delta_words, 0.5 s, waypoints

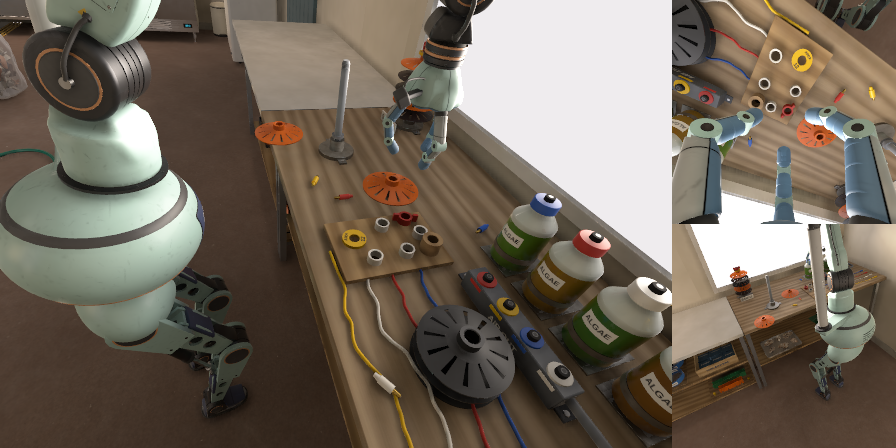R 173 286 524, 0 100 0, -27 0 96, 56, tips 0 -36 147, 31 18 147, -31 18 146. Base. Camera 1324, 7 67 74, 99 -10 0

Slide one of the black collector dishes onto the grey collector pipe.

R right 56 down 75 near 183 tipaway 0t500500500i500500500m499501500 B500500500
